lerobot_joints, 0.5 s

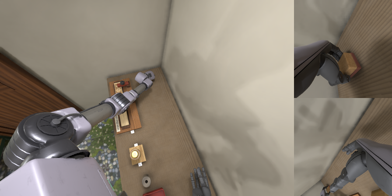R joints -33 2 139 30 -60 110, 356 -171 1001, 60 79 -8, 33 -34 -88, 96, tips 15 -12 123, 26 105 124, 5 106 125, -16 106 122, -40 102 103. L joints 33 17 33 8 -20 -36, 616 521 806, 14 50 -85, -96 27 0, 44, tips 12 -15 124, 23 -73 125, 5 -74 125, -12 -43 56, -28 -40 50. Torso joints 558. Base. Head 50 63. Camera 201 48 1651, 29 35 -89, 77 -64 0
{"right_j1.pos": -32.8, "right_j2.pos": 2.1, "right_j3.pos": 138.9, "right_j4.pos": 30.0, "right_j5.pos": -60.2, "right_j6.pos": 110.0, "right_grip.pos": 100, "right_thumb_x.pos": 15.0, "right_thumb_y.pos": -12.1, "right_thumb_z.pos": 123.1, "right_index_x.pos": 25.9, "right_index_y.pos": 105.4, "right_index_z.pos": 124.4, "right_middle_x.pos": 5.0, "right_middle_y.pos": 106.3, "right_middle_z.pos": 125.3, "right_ring_x.pos": -16.1, "right_ring_y.pos": 106.2, "right_ring_z.pos": 121.7, "right_little_x.pos": -39.7, "right_little_y.pos": 102.0, "right_little_z.pos": 103.2, "left_j1.pos": 32.7, "left_j2.pos": 16.8, "left_j3.pos": 32.6, "left_j4.pos": 7.5, "left_j5.pos": -20.5, "left_j6.pos": -35.7, "left_grip.pos": 46, "left_thumb_x.pos": 12.2, "left_thumb_y.pos": -15.1, "left_thumb_z.pos": 124.1, "left_index_x.pos": 22.9, "left_index_y.pos": -73.4, "left_index_z.pos": 125.2, "left_middle_x.pos": 5.0, "left_middle_y.pos": -74.3, "left_middle_z.pos": 124.8, "left_ring_x.pos": -11.8, "left_ring_y.pos": -42.6, "left_ring_z.pos": 55.5, "left_little_x.pos": -27.8, "left_little_y.pos": -40.2, "left_little_z.pos": 50.4, "t1.pos": 558.0, "forward.pos": 0.0, "left.pos": 0.0, "turn_left.pos": 0.0, "pan.pos": 50.0, "tilt.pos": 63.0}

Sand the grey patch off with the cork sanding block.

{"right_j1.pos": -32.9, "right_j2.pos": 2.2, "right_j3.pos": 139.0, "right_j4.pos": 30.1, "right_j5.pos": -60.2, "right_j6.pos": 110.1, "right_grip.pos": 100, "right_thumb_x.pos": 15.0, "right_thumb_y.pos": -12.0, "right_thumb_z.pos": 123.1, "right_index_x.pos": 25.9, "right_index_y.pos": 105.4, "right_index_z.pos": 124.4, "right_middle_x.pos": 5.0, "right_middle_y.pos": 106.3, "right_middle_z.pos": 125.3, "right_ring_x.pos": -16.1, "right_ring_y.pos": 106.2, "right_ring_z.pos": 121.8, "right_little_x.pos": -39.7, "right_little_y.pos": 102.0, "right_little_z.pos": 103.2, "left_j1.pos": 33.5, "left_j2.pos": 16.5, "left_j3.pos": 30.2, "left_j4.pos": 6.5, "left_j5.pos": -19.0, "left_j6.pos": -35.5, "left_grip.pos": 30, "left_thumb_x.pos": 17.6, "left_thumb_y.pos": -52.2, "left_thumb_z.pos": 113.9, "left_index_x.pos": 21.1, "left_index_y.pos": -55.8, "left_index_z.pos": 121.1, "left_middle_x.pos": 5.0, "left_middle_y.pos": -56.7, "left_middle_z.pos": 119.0, "left_ring_x.pos": -11.6, "left_ring_y.pos": -42.3, "left_ring_z.pos": 55.8, "left_little_x.pos": -27.5, "left_little_y.pos": -39.9, "left_little_z.pos": 50.6, "t1.pos": 557.9, "forward.pos": 0.0, "left.pos": 0.0, "turn_left.pos": 0.0, "pan.pos": 49.9, "tilt.pos": 63.0}
